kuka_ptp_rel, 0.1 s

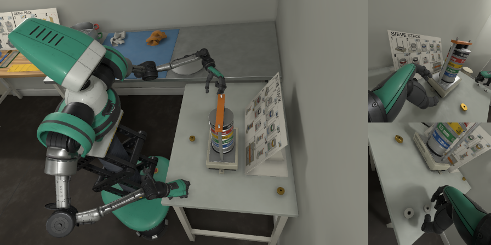R joints 2 54 -20 119 49 -51 -5, 412 -206 18, 0 0 -100, 78 62 0, 22, tips 16 21 107, 16 73 108, 6 43 74, -10 40 66, -22 39 60. L joints 26 40 5 77 101 -80 -16, 522 302 175, -17 -78 -60, -93 32 -16, 52, tips 15 -13 124, 23 -80 126, 6 -80 125, -10 -40 66, -21 -39 59. Torso joints 231. Base. Camera 691 -656 1113, -23 60 -76, 97 18 -16

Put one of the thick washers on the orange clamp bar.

R: PTP_REL {A1 -0.04, A2 -0.14, A3 -0.21, A4 -0.56, A5 0.01, A6 0.47, A7 -0.39}
R: GRIP(22.0)
L: PTP_REL {A1 -0.07, A2 0.01, A3 0.05, A4 0.09, A5 0.02, A6 0.01, A7 0.02}
L: GRIP(52.9)
